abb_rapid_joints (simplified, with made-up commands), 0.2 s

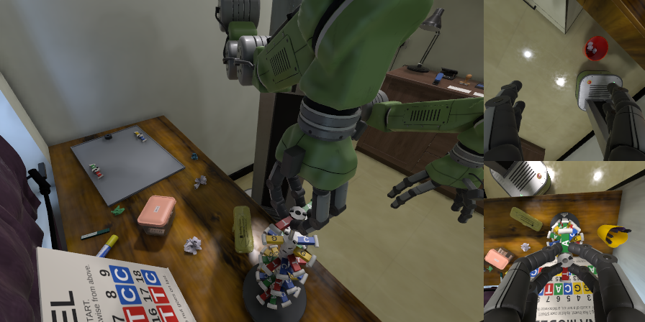R joints -26 50 41 26 108 161 82, 607 60 308, 0 0 -100, 61 79 0, 5, tips 18 -9 146, 18 12 146, -18 12 145, -18 -10 145. L joints 35 -36 84 70 106 164 161, 359 390 156, 0 0 -100, 0 -100 0, 126, tips 18 74 147, 18 -74 147, -18 -74 147, -18 74 147. Torso joints 692. Base. Camera 840 27 579, -76 -19 -63, -27 96 3
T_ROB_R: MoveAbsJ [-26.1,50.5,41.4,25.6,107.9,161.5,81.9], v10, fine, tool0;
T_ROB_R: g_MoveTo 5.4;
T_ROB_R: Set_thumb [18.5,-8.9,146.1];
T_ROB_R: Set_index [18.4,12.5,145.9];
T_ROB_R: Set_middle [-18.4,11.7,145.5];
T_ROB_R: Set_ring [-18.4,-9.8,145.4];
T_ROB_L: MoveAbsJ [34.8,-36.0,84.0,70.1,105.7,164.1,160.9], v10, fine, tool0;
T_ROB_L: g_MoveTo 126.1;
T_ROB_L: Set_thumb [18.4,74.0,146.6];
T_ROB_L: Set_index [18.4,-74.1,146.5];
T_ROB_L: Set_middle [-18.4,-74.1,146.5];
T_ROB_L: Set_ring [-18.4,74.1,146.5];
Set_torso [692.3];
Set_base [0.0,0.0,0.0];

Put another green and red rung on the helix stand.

T_ROB_R: MoveAbsJ [-26.0,50.3,41.3,25.9,107.9,161.4,81.9], v10, fine, tool0;
T_ROB_R: g_MoveTo 0.0;
T_ROB_R: Set_thumb [18.5,15.1,132.9];
T_ROB_R: Set_index [18.4,-22.1,124.3];
T_ROB_R: Set_middle [-18.4,-21.8,124.8];
T_ROB_R: Set_ring [-18.4,22.2,126.4];
T_ROB_L: MoveAbsJ [34.7,-36.1,84.0,70.1,105.7,164.1,160.9], v10, fine, tool0;
Set_base [0.2,0.1,0.0];
